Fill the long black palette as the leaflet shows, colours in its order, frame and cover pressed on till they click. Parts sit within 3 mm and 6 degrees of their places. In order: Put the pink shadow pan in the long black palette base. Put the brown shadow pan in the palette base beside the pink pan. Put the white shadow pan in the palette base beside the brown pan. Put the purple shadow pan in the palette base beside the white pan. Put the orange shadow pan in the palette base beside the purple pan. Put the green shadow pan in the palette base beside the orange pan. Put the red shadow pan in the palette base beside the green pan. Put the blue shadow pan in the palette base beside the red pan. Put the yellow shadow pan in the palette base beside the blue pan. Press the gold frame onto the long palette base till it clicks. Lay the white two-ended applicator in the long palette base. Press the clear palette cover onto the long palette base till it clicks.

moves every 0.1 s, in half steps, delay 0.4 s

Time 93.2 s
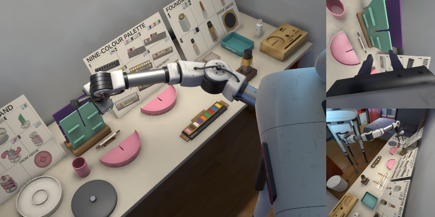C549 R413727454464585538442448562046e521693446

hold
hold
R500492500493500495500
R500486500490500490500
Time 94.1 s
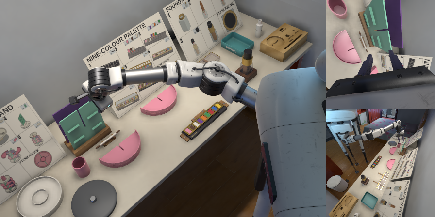C549 R413726454468588534440453565046e520693444

hold
R500500500
hold
hold
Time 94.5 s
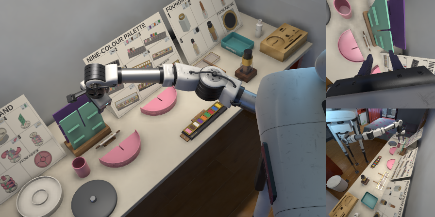C549 R413727454473592529438460567046e517694439

R502498503499484498500
R505496503499470498500
R508496507498462497500
R508496504495460497500
R508498504496460495500
R508500504498460497500
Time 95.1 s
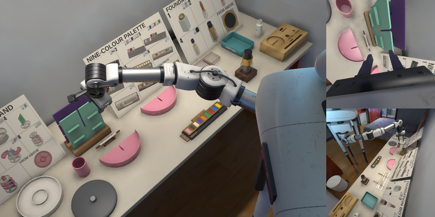C549 R413726454470592527431460561046e518694442

R508506504499460496500
R509510505498462494500
R509520505498462494500
R509532505499462496500
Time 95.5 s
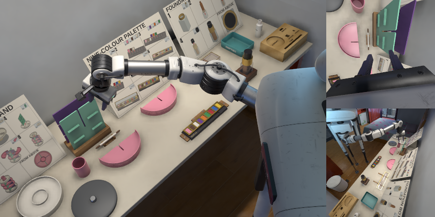C549 R415726455467593517417463543046e521694446

R511548504499460496500
R511558504499460496500
R511570507499462496500
R511582504499466496500
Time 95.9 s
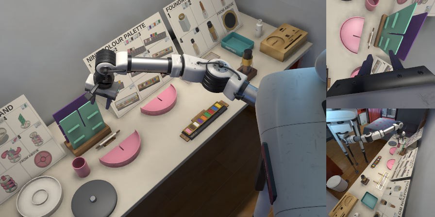C549 R417729456467594507408467519046e523696450

R508598504499476496500
R504608502
R501612502
R501606502
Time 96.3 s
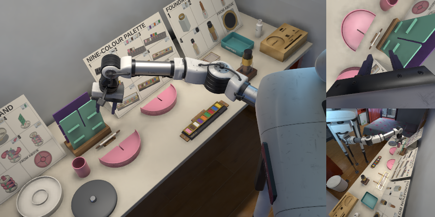C549 R419741457469595498405469493046e525703454

R500584500
R500558500e501536502
R500532500
R500516500
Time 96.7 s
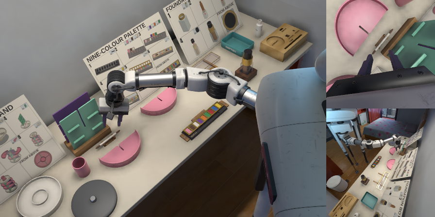C549 R420765457471596495405471486046e526716458

hold
hold
hold
R500500500
